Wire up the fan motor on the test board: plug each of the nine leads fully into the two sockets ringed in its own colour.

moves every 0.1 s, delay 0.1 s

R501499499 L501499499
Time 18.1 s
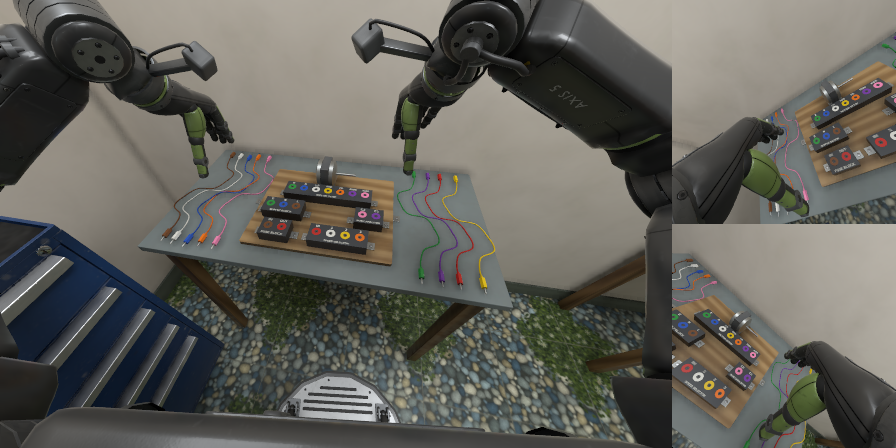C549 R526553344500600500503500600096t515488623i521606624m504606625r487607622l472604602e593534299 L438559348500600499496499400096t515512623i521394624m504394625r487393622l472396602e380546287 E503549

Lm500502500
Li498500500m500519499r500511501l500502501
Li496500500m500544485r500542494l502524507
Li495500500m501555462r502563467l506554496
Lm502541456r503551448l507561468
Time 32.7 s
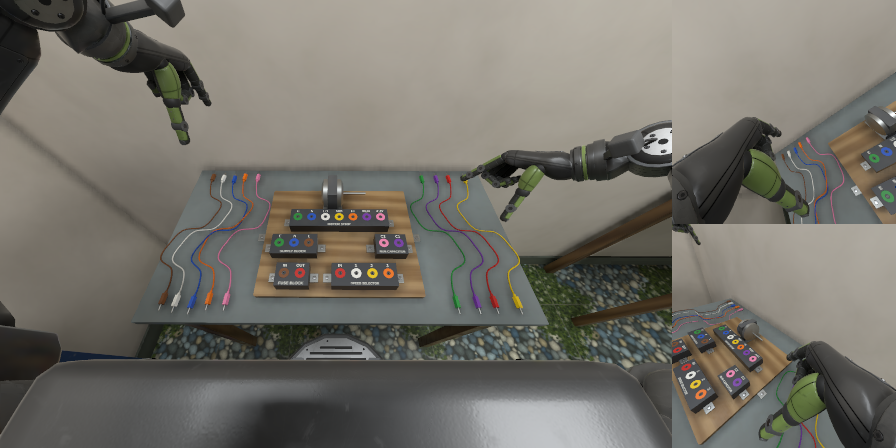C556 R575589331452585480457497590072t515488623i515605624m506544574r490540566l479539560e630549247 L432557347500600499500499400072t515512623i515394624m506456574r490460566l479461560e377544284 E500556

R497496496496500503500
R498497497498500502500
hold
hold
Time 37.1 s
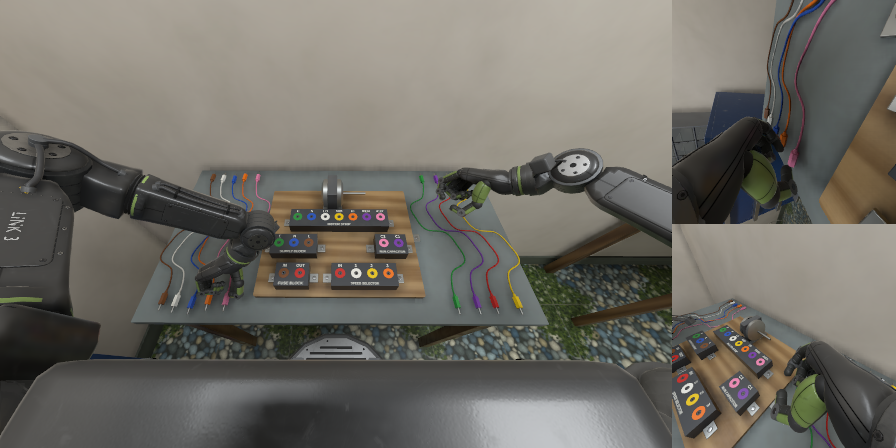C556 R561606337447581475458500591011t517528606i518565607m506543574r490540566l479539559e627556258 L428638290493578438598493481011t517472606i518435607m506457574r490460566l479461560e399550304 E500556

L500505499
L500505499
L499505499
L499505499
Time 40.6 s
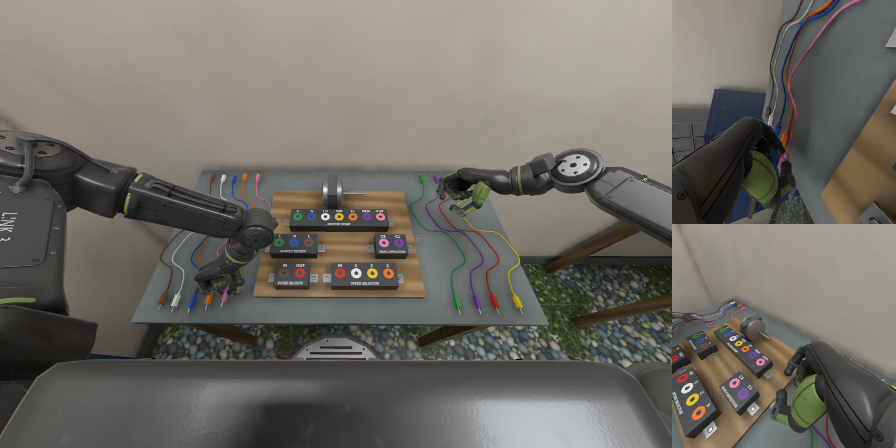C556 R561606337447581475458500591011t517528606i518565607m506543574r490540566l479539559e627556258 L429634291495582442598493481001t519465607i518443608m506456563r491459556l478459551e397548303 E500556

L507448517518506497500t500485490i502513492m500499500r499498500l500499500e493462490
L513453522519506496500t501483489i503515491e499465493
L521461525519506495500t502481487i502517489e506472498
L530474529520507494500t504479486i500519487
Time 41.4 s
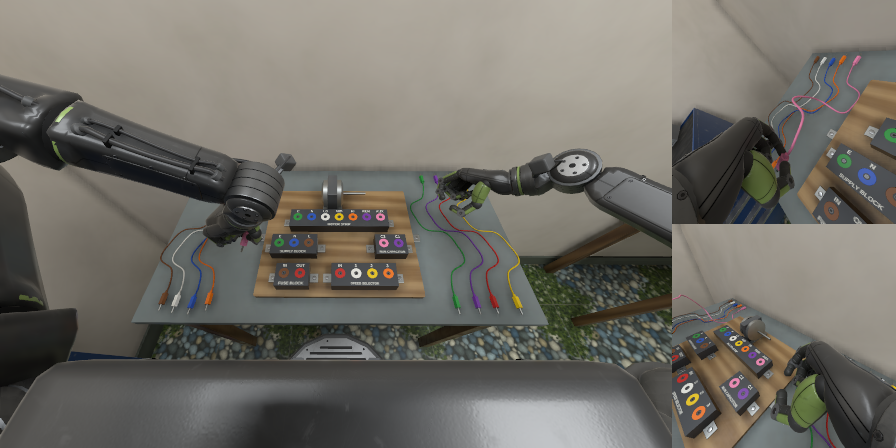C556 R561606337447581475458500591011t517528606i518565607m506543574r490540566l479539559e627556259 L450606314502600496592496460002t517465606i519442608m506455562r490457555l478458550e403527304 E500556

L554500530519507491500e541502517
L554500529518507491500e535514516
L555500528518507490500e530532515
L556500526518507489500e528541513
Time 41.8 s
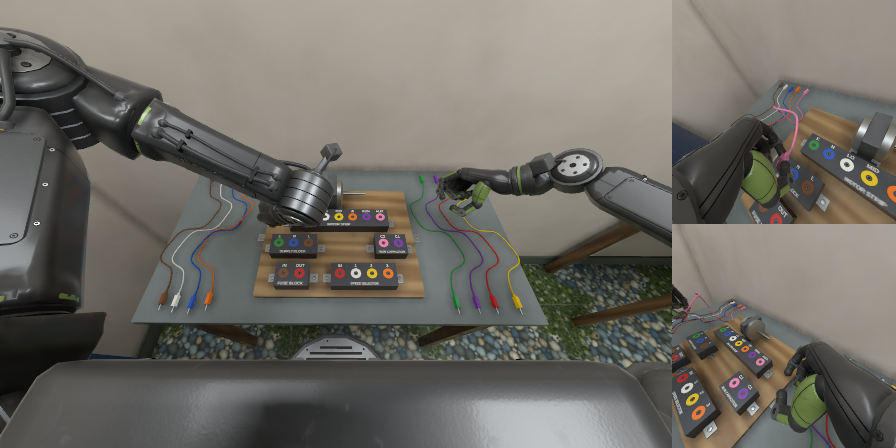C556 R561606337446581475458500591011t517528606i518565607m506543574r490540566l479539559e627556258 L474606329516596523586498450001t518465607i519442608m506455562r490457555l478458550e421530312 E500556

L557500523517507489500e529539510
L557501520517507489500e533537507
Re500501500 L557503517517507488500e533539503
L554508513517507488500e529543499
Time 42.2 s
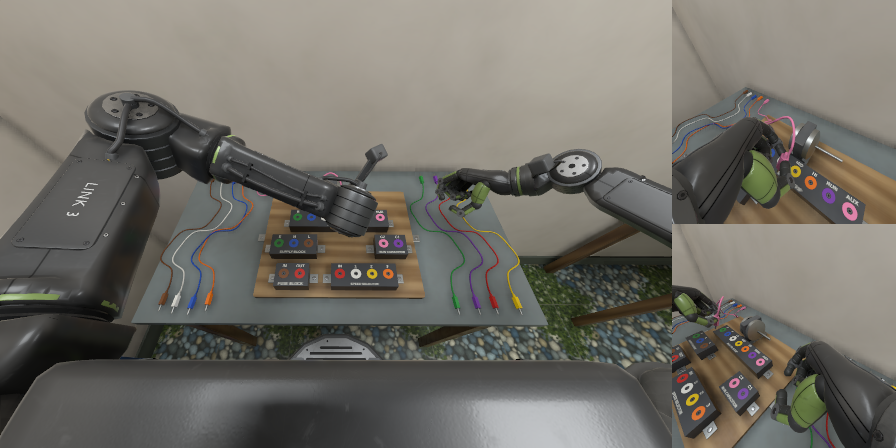C556 R560606337447581475458500591011t517528606i518565607m506543574r490540566l479539559e627556258 L501606341533584543580499440001t518465607i519442608m506455562r490457555l478458550e434546316 E500556

L547514510516507488500e524546495
L536522508513506489500e518548491
L525527505511505491500e510545489
L514526503507504494500e504537489
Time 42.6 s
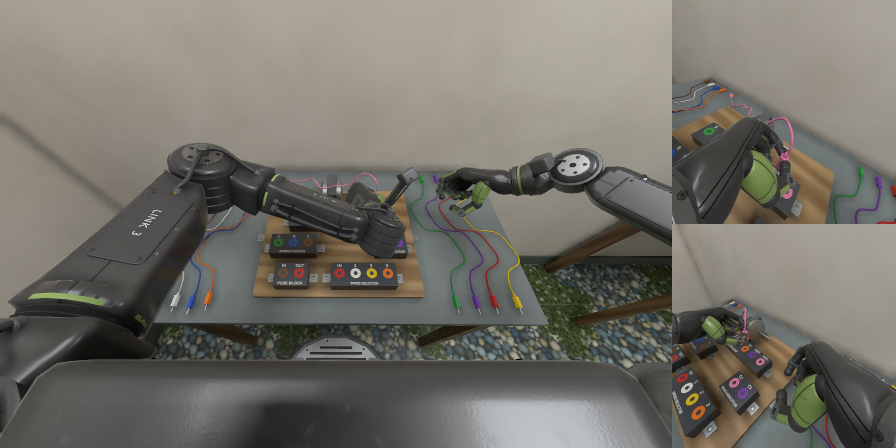C556 R560606337447581475458500591011t517528606i518565607m506543574r490540566l479539559e627556258 L522611347551565556574500433001t518465607i519442608m506455562r490457555l478458550e445565314 E500556

L505523500504502497500e501529490
L500516500502501499500t504477483i505522483e499520492
L499510500t503480486i504518487m500499499e498514494
L498504499t502485490i503515490m500499498r500499498l500500499
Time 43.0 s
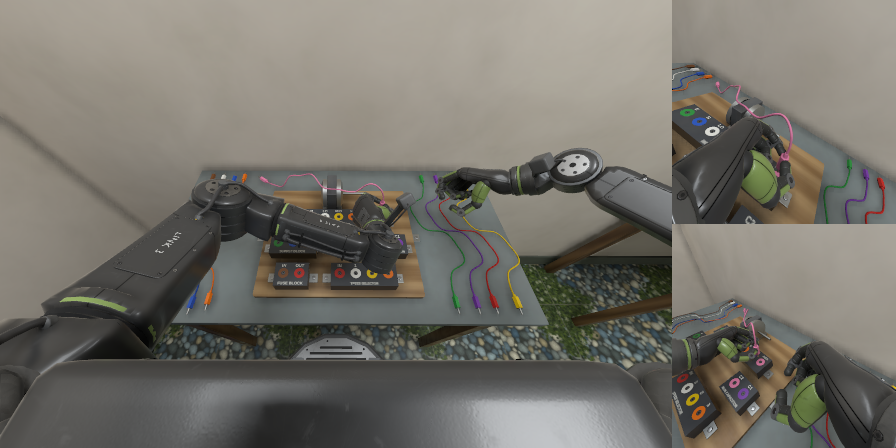C556 R560605337447581475458500591011t517528606i518565607m506543574r490540566l479539559e627556258 L527621348556558559572501430001t518465607i519442608m506455562r490457555l478458550e446578310 E500556

L498501499t501489493i502511494m500499499r500499499
hold
Lm500500501r500500501l501500501
hold
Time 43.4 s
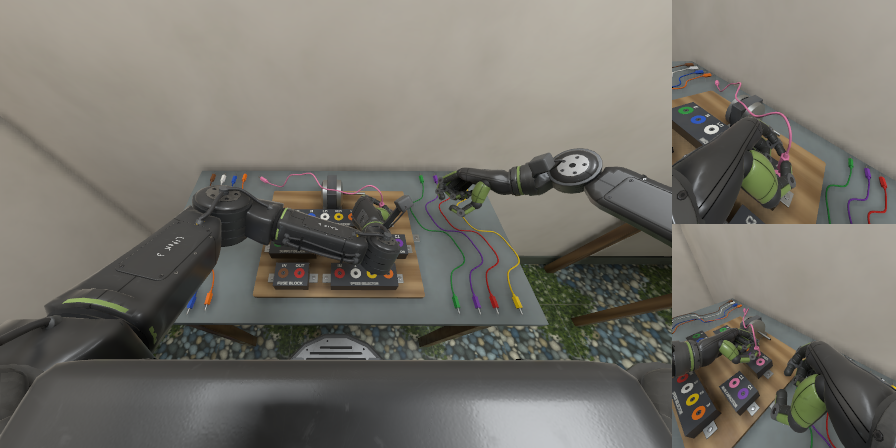C556 R560606337447581475458500591011t517528606i518565607m506543574r490540566l479539559e627556258 L527622348557558559571501430002t519466607i518443608m506454561r490456554l478458549e445580310 E500556

hold
hold
hold
L500499499501500500500
L500501499502500502500
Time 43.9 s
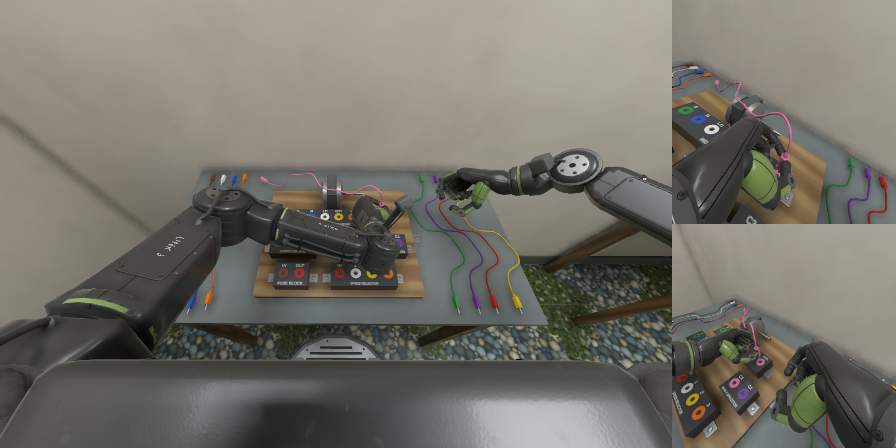C556 R560606337447581475458500591011t517528606i518565607m506543574r490540566l479539559e627556258 L527622348557558559571501430002t519466606i518443608m506454562r490456555l478458550e445580310 E500556

L500504498502500503500e505506497
L500504498502500504500e505509496
L500504499503500504500e506508496
L500504499503500504500e506507496
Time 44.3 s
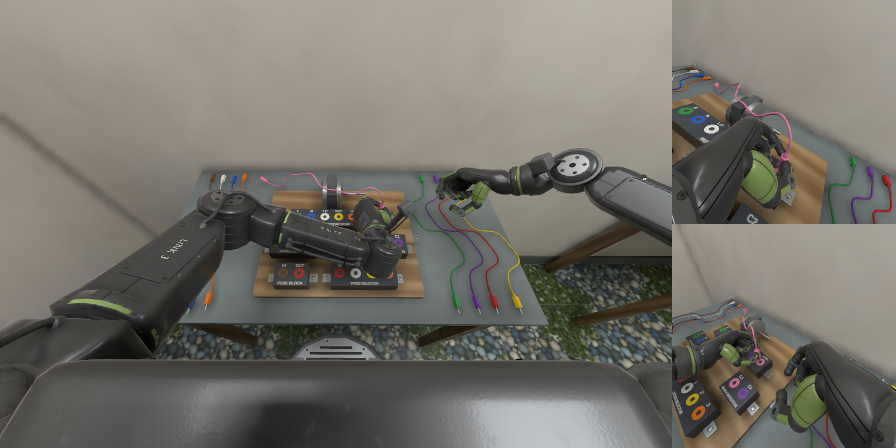C556 R560606337447581475458500591011t517528606i518565607m506543574r490540566l479539559e627556258 L527624348554559560571506430002t519466606i518443608m506454562r490456555l478458550e447582309 E500556

L500504498e505508495
L500503499501500501500e502508495
L499503499e501509495
L499502499e500508496
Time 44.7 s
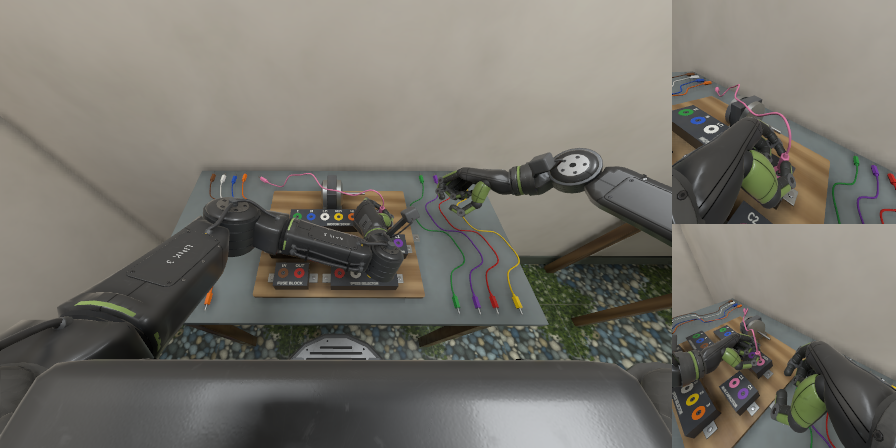C556 R560606337447581475458500591011t517528606i518565607m506543574r490540566l479539559e627556258 L527626348552559562571511430002t519466606i518443608m506454562r490456555l478458550e448585307 E500556

L499502499e500508496
L499501499e500508495
L499501500e500508495
L499502500499500501500e501507495
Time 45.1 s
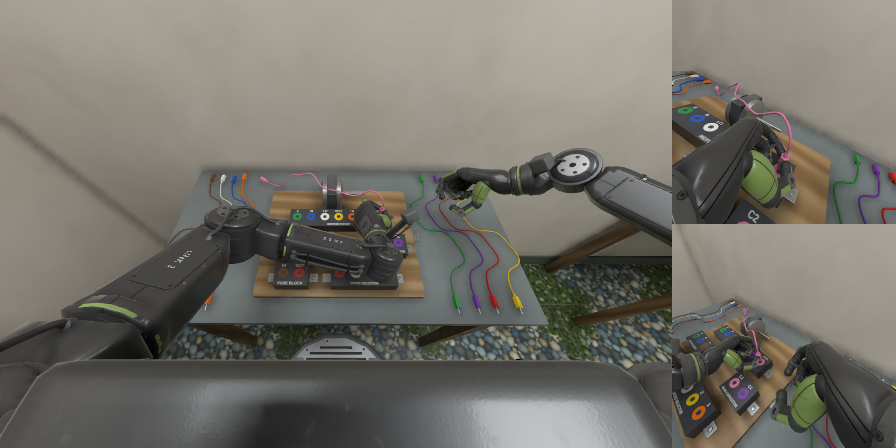C556 R560605337447581475458500591011t517528606i518565607m506543574r490540566l479539559e627556258 L528627348552559562571511430002t519466606i518443608m506454562r490456555l478458550e447588305 E500556

Lt500487492i503512492m500501501e501505497
Lt500484491i503514491
Lt501482489i504516489
L499499499t501479486i504519486
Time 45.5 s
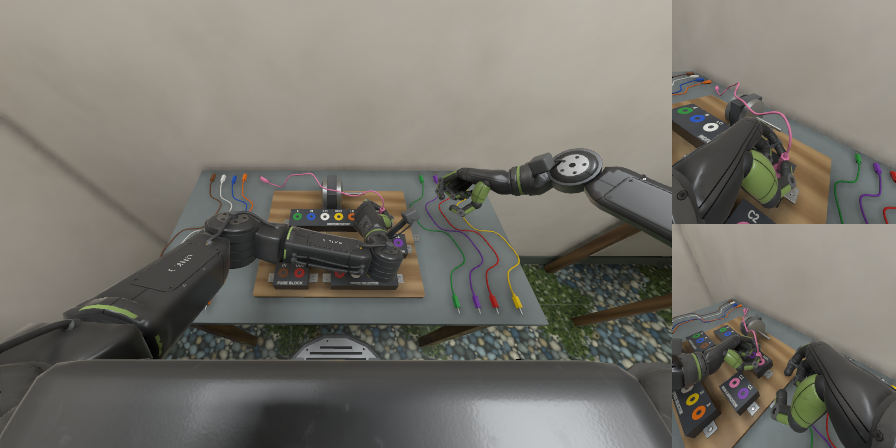C556 R560606337447581475458500591011t517528606i518565607m506543574r490540566l479539559e627556259 L528627348551560561571511430002t519466606i518443608m506455562r490456555l478458550e447590304 E500556

L499499499501500499500t501478486
hold
hold
hold
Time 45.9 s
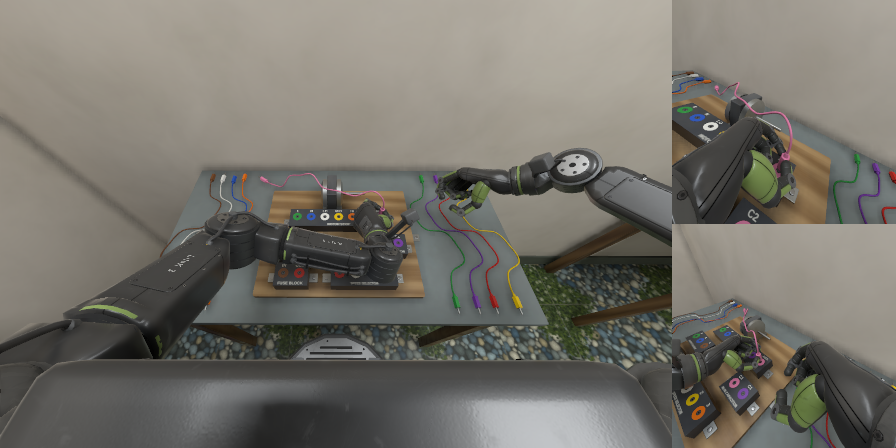C556 R560606337447581475458500591011t517528606i518565607m506543574r490540566l479539559e627556259 L528627348552560562571511430002t519465606i519443608m506455562r490456555l478458550e447591304 E500556

R499499499
L498500500t500481488i503517488m500499499r500500499
L498501500498499502500t499486491i502513491l500500499e502505496
L498503501496498504500t500484490i503515490e503508494
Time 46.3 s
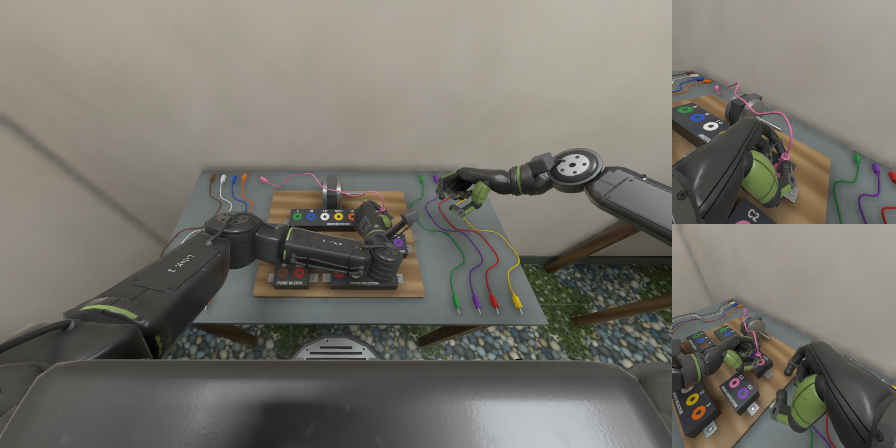C556 R560606337447581475458500591011t517528606i518565607m506543574r490540566l479539559e627556259 L528627348552559562571511430002t519465606i519443608m506455562r490456555l478458550e447591304 E500556

L498505501496499505500t500481488i503517488l500501500
L498507500t501478485i503519486m500501501r500500501e502508495
L498507500499500502500t501475482i505522483e501509493
L498508499e501508493
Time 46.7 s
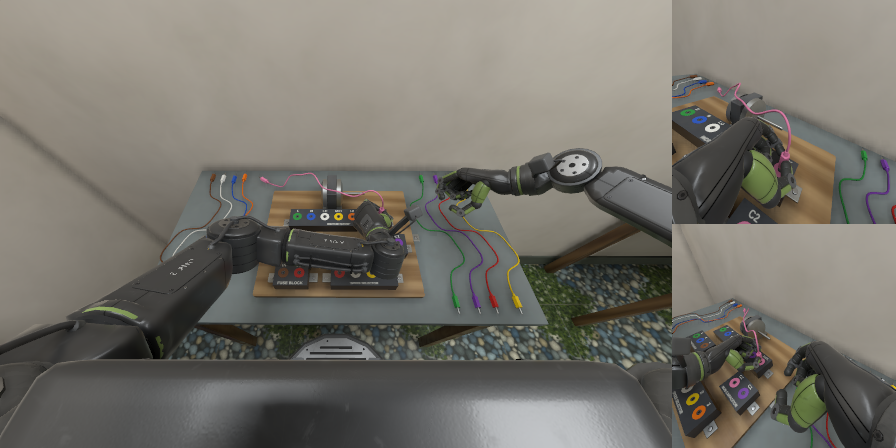C556 R560606337446581475458500591011t517528606i518565607m506543574r490540566l479539559e627556259 L527629348548565559571511431002t519466606i519443607m506454562r490456555l478458550e448593302 E500556

L498507500e501507494
L498508500e501507495
L498507500
hold
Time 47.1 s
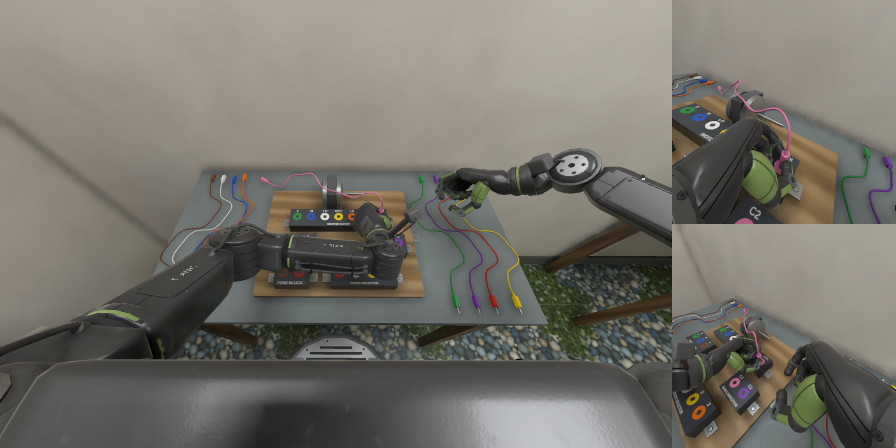C556 R560606337447581475458500591011t517528606i518565607m506543574r490540566l479539559e627556259 L527631349547565559571511431002t520466606i519443607m506455563r490456556l478459550e448596300 E500556

L498505500
hold
hold
L499499500
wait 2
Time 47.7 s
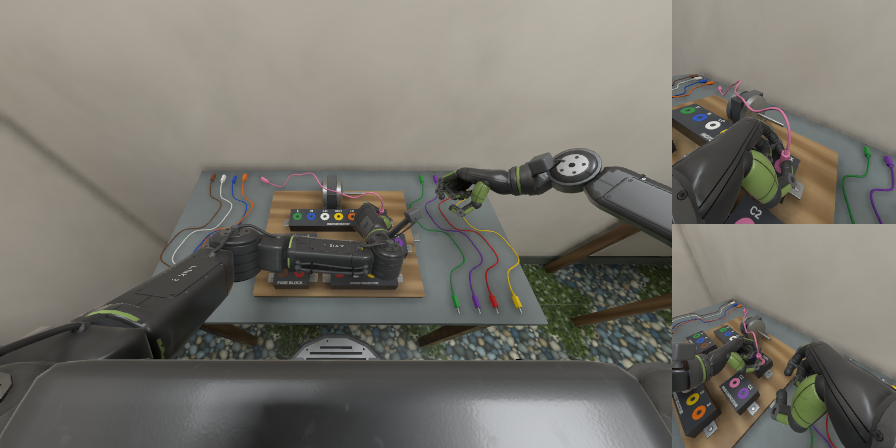C556 R560606337447581475458500591011t517528606i518565607m506543574r490540566l479539559e627556259 L527631348547566559571512430002t520466607i519443607m506455563r490456556l478459550e448596300 E500556

hold
hold
L499499499
hold
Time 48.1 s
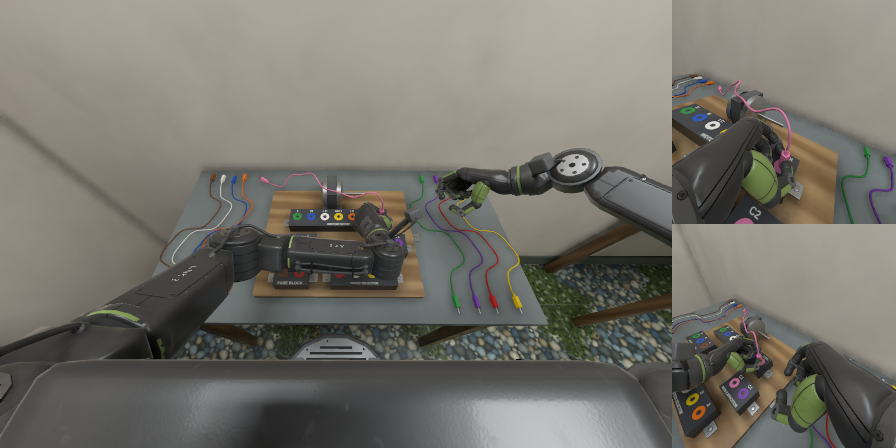C556 R560606337447581475458500591011t517528606i518565607m506543574r490540566l479539559e627556259 L527631348547566559571511431002t519466607i519443607m506455563r490456556l478459550e448596299 E500556

hold
hold
Lt500482490i503516490
Lt500496498i501504498
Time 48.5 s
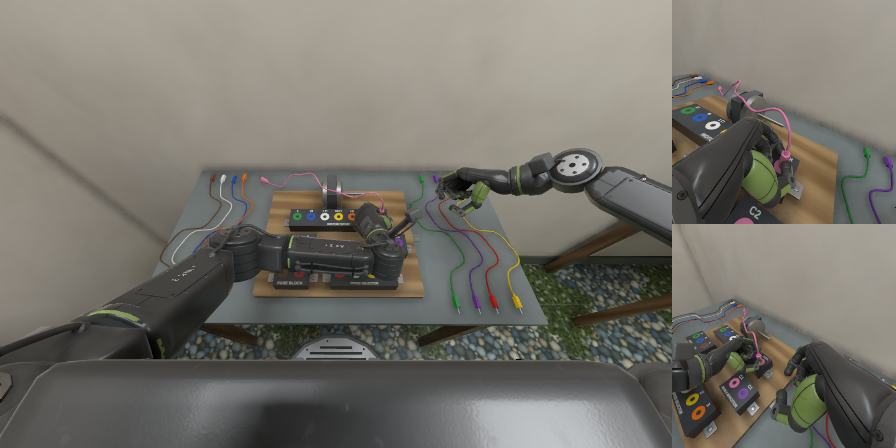C556 R560606337447581475458500591011t517528606i518565607m506543574r490540566l479539559e627556259 L527631348547566559571511431002t519466607i519443607m506455563r490456556l478459550e448596299 E500556

Lt500502500i500499500
Lt500504500i499496500
Lt500505500i499495500
hold
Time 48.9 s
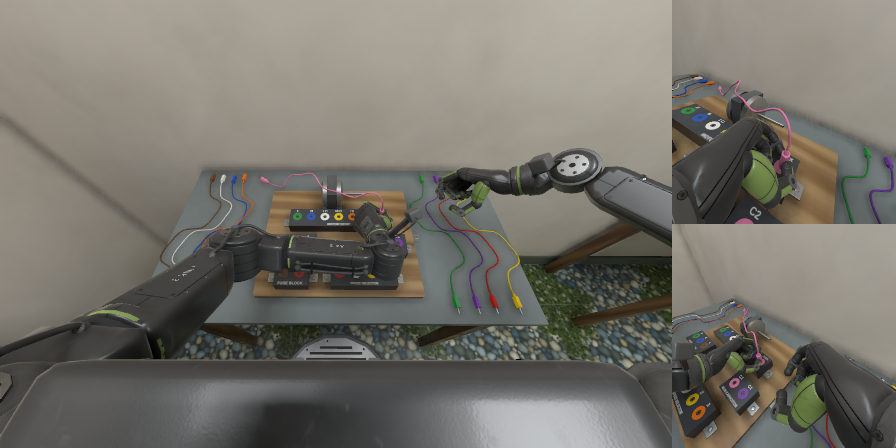C556 R560606337447581475458500591011t517528606i518565607m506543574r490540566l479539559e627556259 L527631348547566559571512431005t520468607i519441607m506455563r490456556l478459550e448596299 E500556

Li500498500
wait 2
L499501500
L498502500499500499500e499507495
L498496499498500497500e498508494
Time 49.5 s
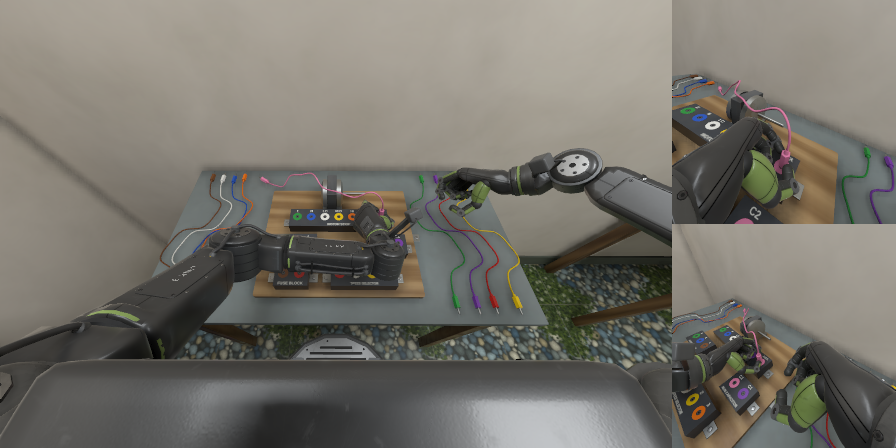C556 R560606337447581475458500591011t517528606i518565607m506543574r490540566l479539559e627556259 L527631348547566559571512431010t520471607i518438607m506455563r490456556l478459550e448596299 E500556

L499490500497500496500e498505496
L499486500496499496500i500499500m500500502r500501501l500501501
L499485499496499496500t499499500m500501506r500500503l500501503
L499488499497500497500m500502507r500501505l501502506
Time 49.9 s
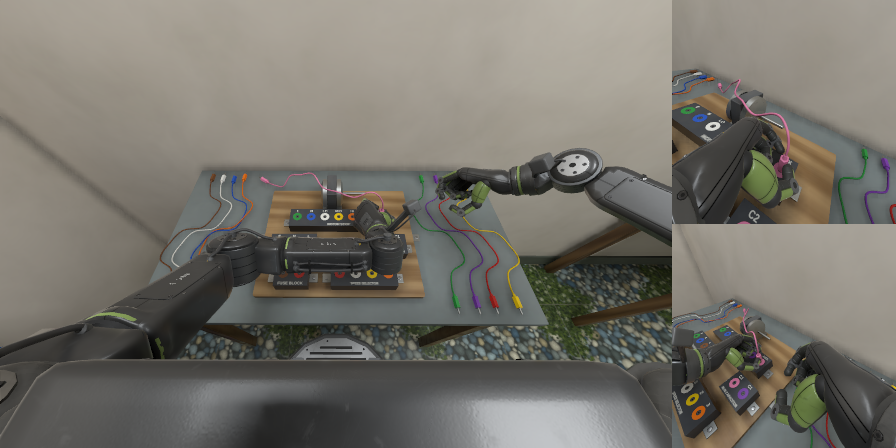C556 R560606337447581475458500591011t517528606i518565607m506543574r490540566l479539559e627556258 L527628348549567556572505431010t520471607i518437607m506455563r490457556l478459550e447598298 E500556

L499491499499500498500t498499500m500501507r500502507
Lm500500506
Lr500501502l500500502
Lr500500502l500500502
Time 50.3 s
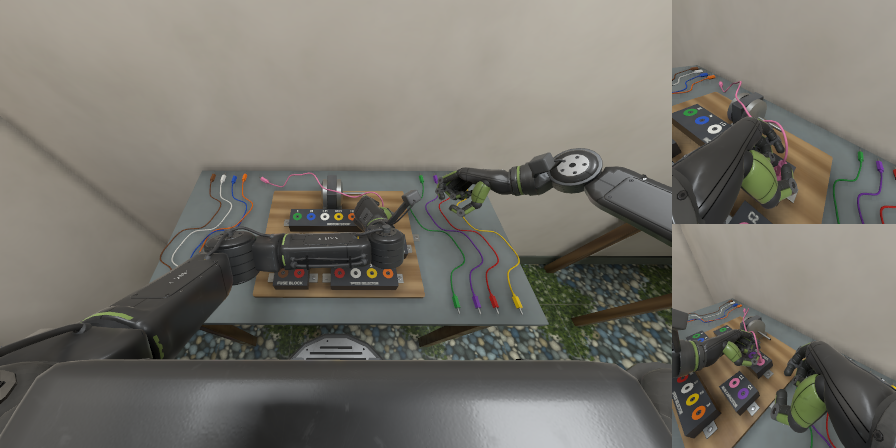C556 R560606337447581475458500591011t517528606i518565607m506543574r490540566l479539559e627556258 L527624348551567554572501431009t518470607i518437607m506457572r490459563l479461556e446598298 E500556

Lm500500501
Lt500495500i500505501r500501502l501500503
hold
Li500505500
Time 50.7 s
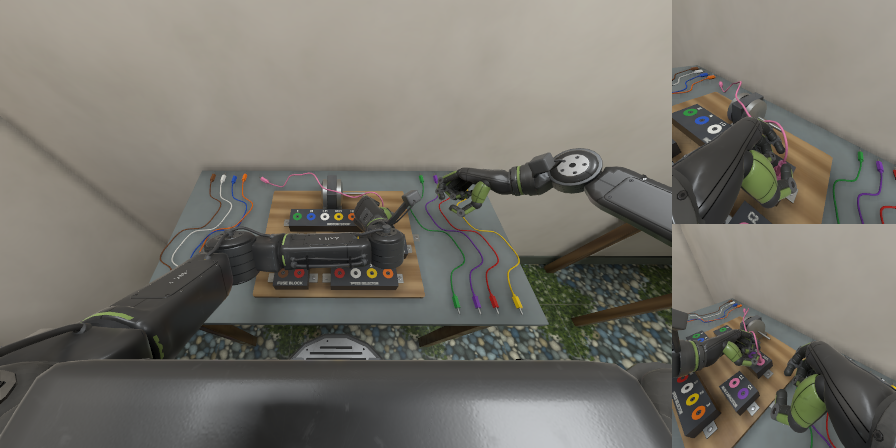C556 R560606337447581475458500591011t517528606i518565607m506543574r490540566l479539559e627556258 L527624348551567554572501431005t517468607i518439608m506457574r490459565l479461559e446598298 E500556

Lt500498500i501506500
Li501506500
Lt500498500i501505500
Lt500497499i500504499
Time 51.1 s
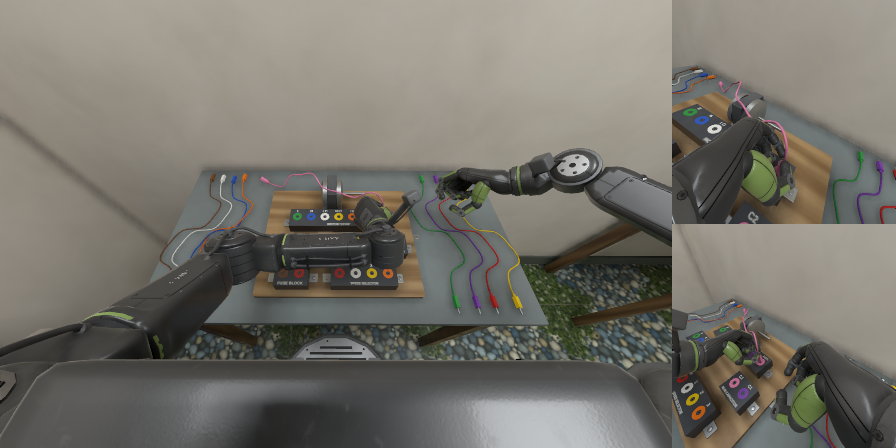C556 R560606337447581475458500591011t517528606i518565607m506543574r490540566l479539559e627556258 L527624348551567554572501431000t517465607i519446609m506457574r490460566l479461560e446598298 E500556

Lt500497499i500505498
Lt500496499i501505498
Lt500499499i500502499
Lt502487493i503512492m500500498r500500498l500500498
L499500500t503478485i505520484m500500497r500500497l500500497
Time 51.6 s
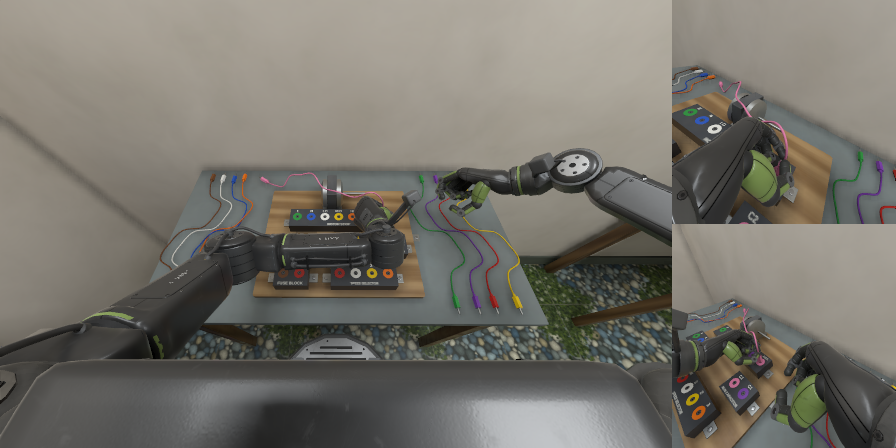C556 R560606337447581475458500591011t517528606i518565607m506543574r490540566l479539559e627556258 L527624348551567554572501431000t518464607i519448609m506457574r490460566l479461560e446598298 E500556

L499501500t504473480i506524479m500500497
L499503499t503476483i505521482m500500497r500500497l501500497
L498505499t503477485i505520484m500500497r500500497
L498507499499500500500t503478485i505520484m500500497l501499498
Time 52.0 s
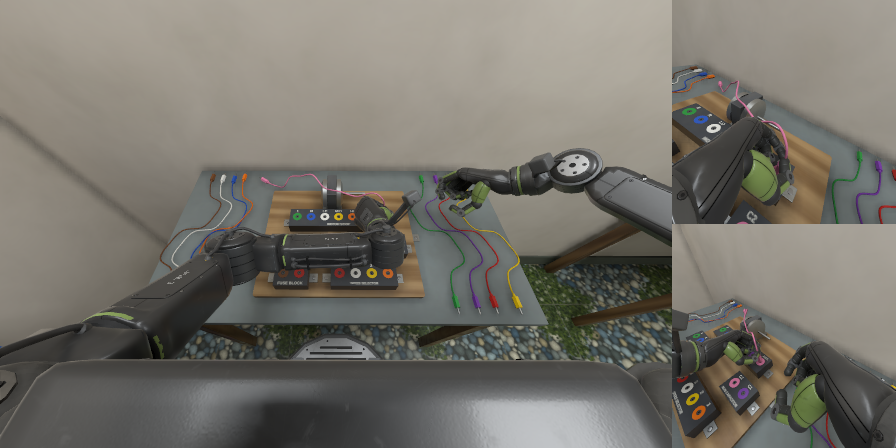C556 R560606337447581475458500591011t517528606i518565607m506543574r490540566l479539559e627556259 L528625348552566554572501431000t519461605i520450607m507457570r490460562l479461556e446598298 E500556

L498509500t503477484i505520483m500500497r500500497l500500498
L497511500i505521483m500500497l500500498
L497513499t503476483m500500497r500499497l500500498
L497515499i505521482l500499498
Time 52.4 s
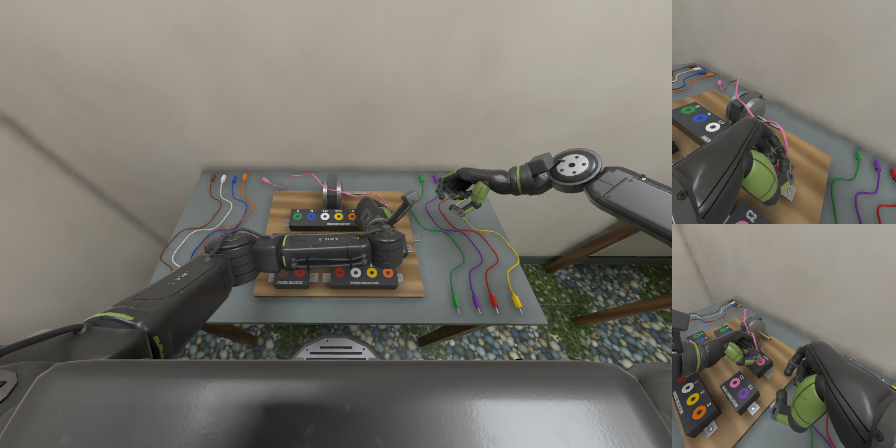C556 R560606337447581475458500591011t517528606i518565607m506543574r490540566l479539559e627556259 L528625349553566554572500431000t519461605i520450606m507457566r491460559l479461554e446599298 E500556

L497517500m500499498
L497519500t502476483r499499499l500499499
L497520499m500499498l500499499e501503498
L499499501500500500500m500499499r499499499e501499500
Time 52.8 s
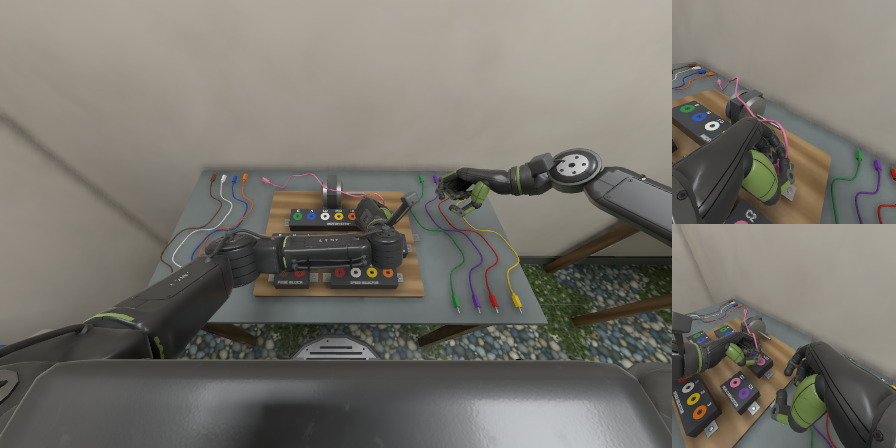C556 R560605337447581475458500591011t517528606i518565607m506543574r490540566l479539559e627556260 L528626349553565555572500431000t520460604i520450606m507456564r490459557l479459552e446599298 E500556

Lr500499499l500499499
Li505522482r500498499
L500498498t503475482i506522481
Lt503475481
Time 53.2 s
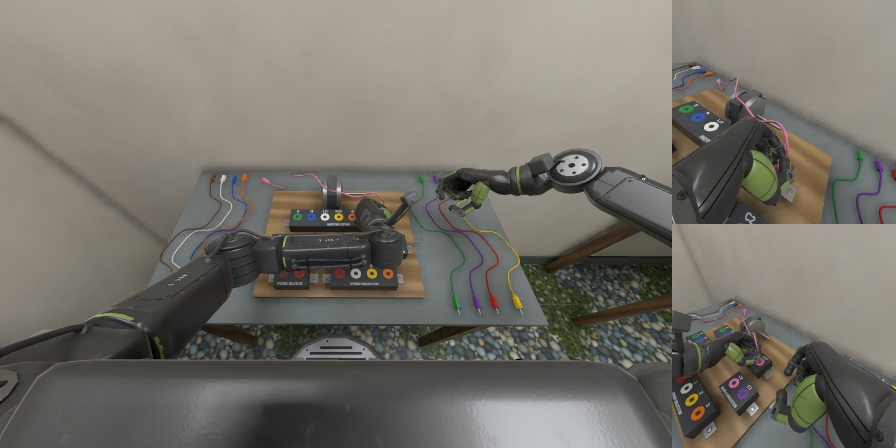C556 R560606337447581475458500591011t517528606i518565607m506543574r490540566l479539559e627556258 L528626349552566554572499431000t519460606i520450607m507455563r490457556l478458551e446599297 E500556

hold
Lt503476482i506522481
Lt501486491i503512490m500501503r500502502l501501502
Lt499501498i500495498m500503505r500502504l501501503
Lt498511501i498485501m499500507r500502509l501502507
Lt498514502i498484501m500500505l501502506
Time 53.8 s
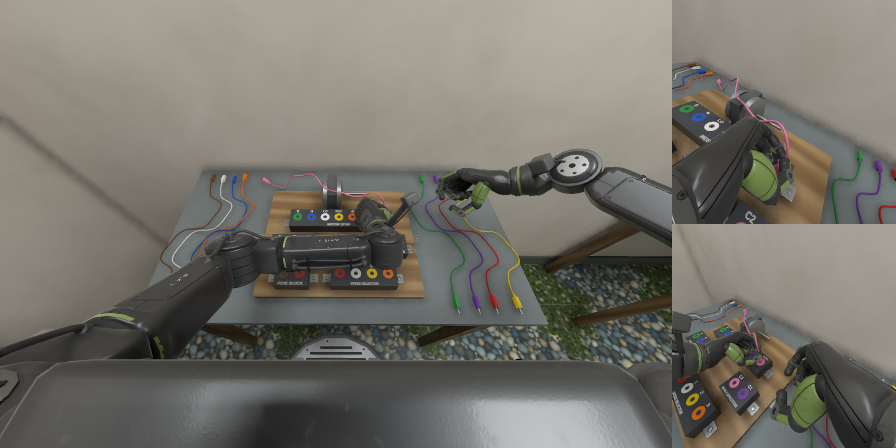C556 R560606337447581475458500591011t517528606i518565607m506543574r490540566l479539559e627556258 L528626349553566554572500431000t519460605i519448607m507456566r490458558l479459552e446599297 E500556

Lt499514502i498487501m500500503r500501505
Lt500505500i499496500m500500502r500500502l500500502
Lt500500499m500500504
Li500502500r500500501l500500501
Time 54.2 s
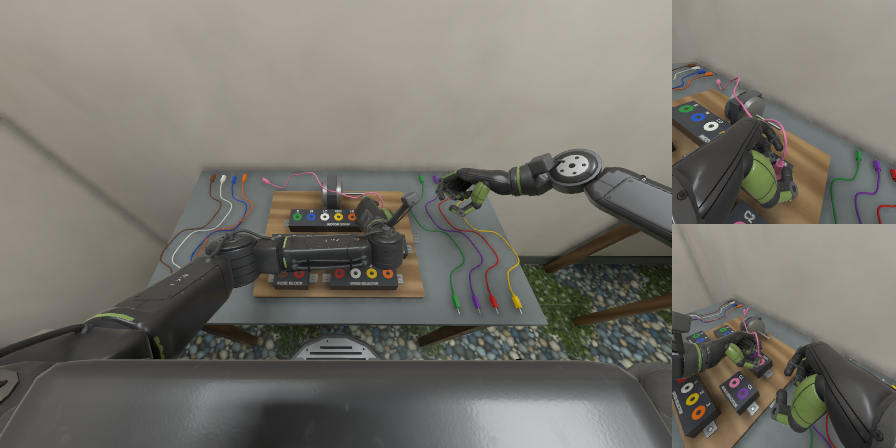C556 R560606337447581475458500591011t517528606i518565607m506543574r490540566l479539559e627556258 L528626349553565554572500431015t517474607i517432608m506457571r490460565l479461559e446599297 E500556

hold
L499498499t500499500
L499496499
L498493498
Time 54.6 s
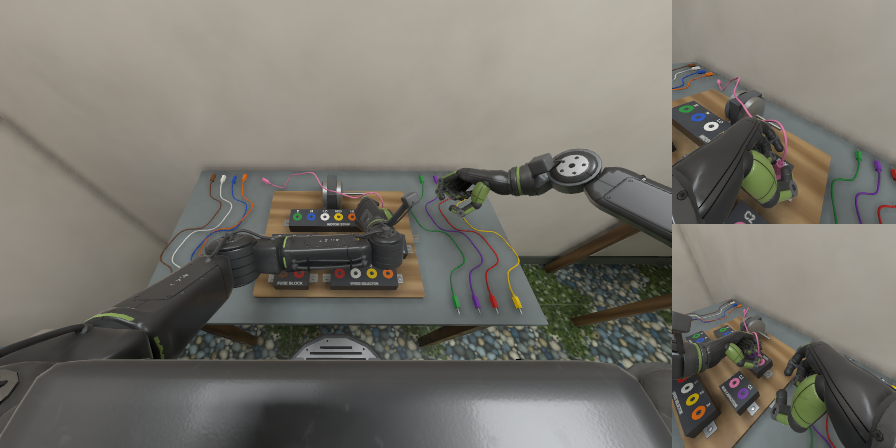C556 R560606337447581475458500591011t517528606i518565607m506543574r490540566l479539559e627556259 L528626349553565554572500431012t517472606i517434608m507457574r490460566l479461560e446599297 E500556

L496488496
L493481494500501500500
L489473493498502501500
L484468495496504504500e486486512
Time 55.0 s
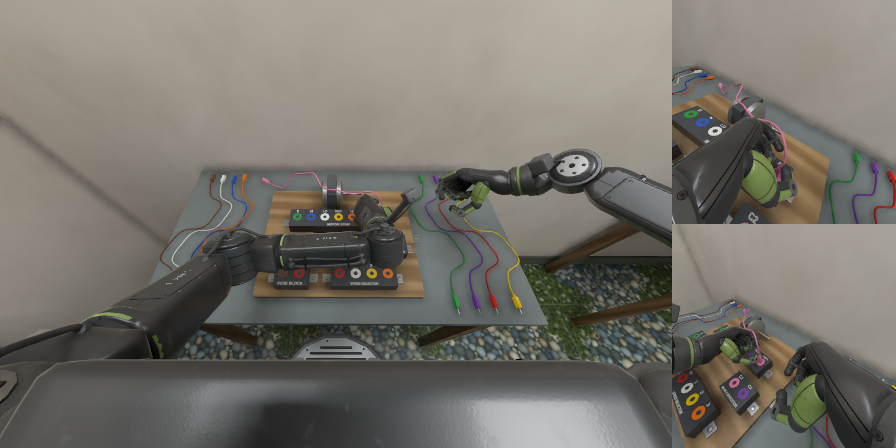C556 R560606337446581475458500591011t517528606i518565607m506543574r490540566l479539559e627556258 L527621347553565554572500430012t517472606i517434608m507456574r490460566l479461560e445598298 E500556

L477469501494508507500e477480516
L470474507492512509500e468478515
L462480515490516513500e460474513
L456486521489518515500e456470510
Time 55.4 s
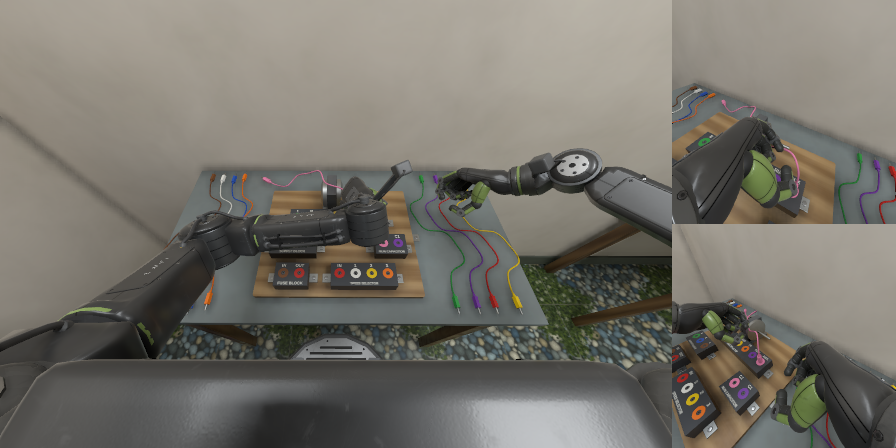C556 R560606337446581475458500591011t517528606i518565607m506543574r490540566l479539559e627556259 L517608347552575542563499423012t517472606i517434608m507456574r490460566l479461560e435591304 E500556

L453492525489519516500
L451496527490520518500
L450497528492520519500
L449498528494520519500
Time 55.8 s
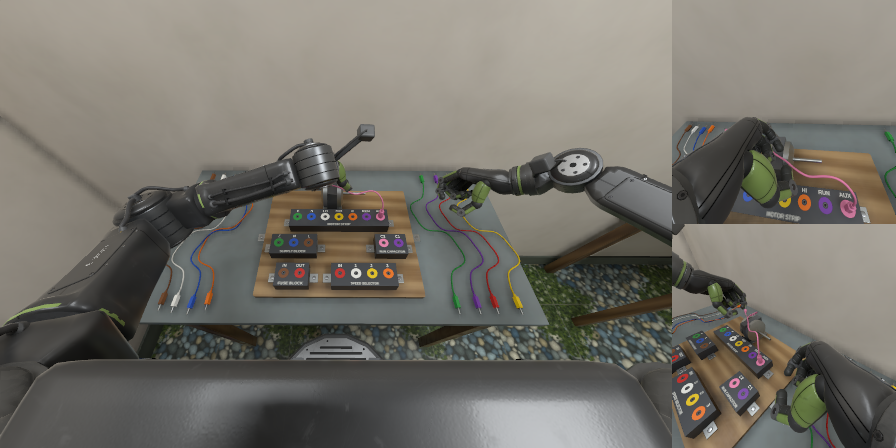C556 R560605337447581475458500591011t517528606i518565607m506543574r490540566l479539559e627556258 L497605357539591514539498408012t517472606i517434608m507456574r490460566l479461560e416578306 E500556

L450498528495519520500e477473499
L450498528496519520500e483473500
L450498527498520520500
L450499527499520521500
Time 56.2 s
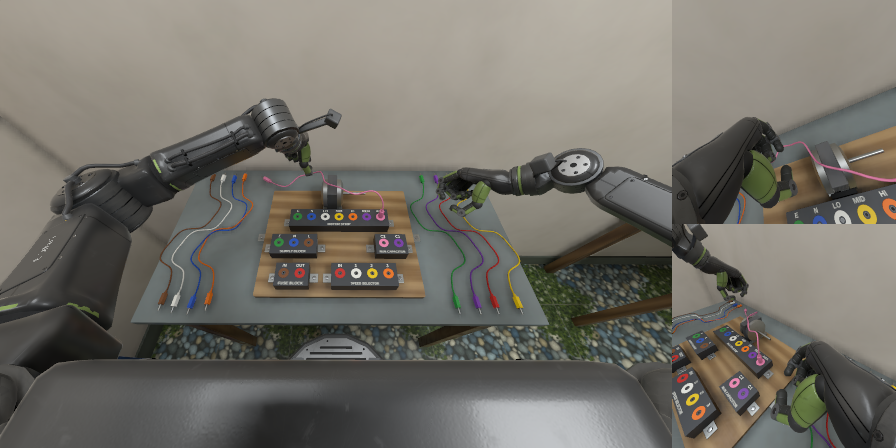C556 R561605337447581475458500591011t517528606i518565607m506543574r490540566l479539559e627555258 L474605369513599498511496401012t517472606i517434608m507456574r490460566l479461560e405566305 E500556

L451501527501520521500
L454505525503520520500
L459513522504520521500
L464522519505520521500
